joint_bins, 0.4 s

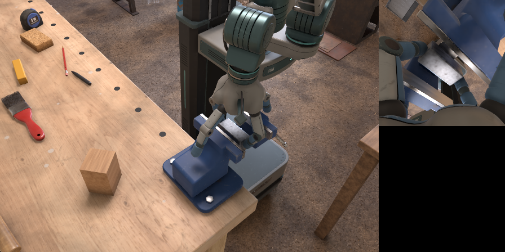R joints -19 90 35 64 1 80 108, 369 -393 979, 0 -1 -100, -100 1 0, 68, tips 0 -44 157, 112 0 145, 0 43 158, -110 0 146. Torso joints 545. Camera 705 -791 1549, -53 42 -74, 63 78 0

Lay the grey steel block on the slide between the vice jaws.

128 129 128 129 128 127 128 85 128 128 128 134 128 124 128 128 128 124 128 125 128
